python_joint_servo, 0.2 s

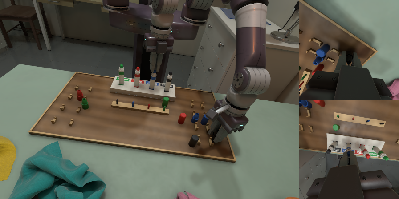R joints -37 39 -2 113 0 28 16, 374 44 139, 1 1 -100, 36 -93 0, 9. L joints 11 61 19 55 0 45 103, 570 287 35, 0 0 -100, 91 41 0, 22. Torso joints 710. Base. Camera 941 51 465, -75 -1 -66, -12 99 12
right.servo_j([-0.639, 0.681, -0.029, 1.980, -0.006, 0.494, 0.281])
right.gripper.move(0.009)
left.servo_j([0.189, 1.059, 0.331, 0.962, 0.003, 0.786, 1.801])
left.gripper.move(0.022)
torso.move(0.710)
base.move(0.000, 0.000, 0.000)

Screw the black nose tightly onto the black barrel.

right.servo_j([-0.588, 0.609, -0.046, 2.007, -0.002, 0.556, 0.104])
right.gripper.move(0.043)
left.servo_j([0.181, 0.956, 0.348, 1.036, 0.003, 0.798, 1.826])
left.gripper.move(0.000)
